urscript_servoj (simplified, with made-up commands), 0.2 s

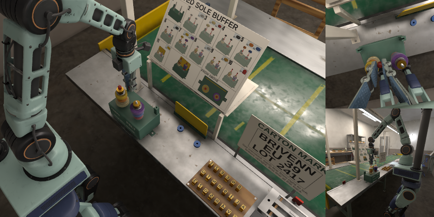R joints 4 19 16 120 -7 41 15, 427 74 222, 0 1 -100, 2 -100 -1, 14. Torso joints 397. Base. Camera 36 -508 1060, 40 41 -82, 72 -70 0
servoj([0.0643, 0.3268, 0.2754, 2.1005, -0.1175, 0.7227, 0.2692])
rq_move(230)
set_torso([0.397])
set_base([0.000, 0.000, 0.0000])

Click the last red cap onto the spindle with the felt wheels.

servoj([0.1551, 0.2619, 0.2602, 2.1409, -0.0898, 0.7491, 0.1475])
rq_move(242)
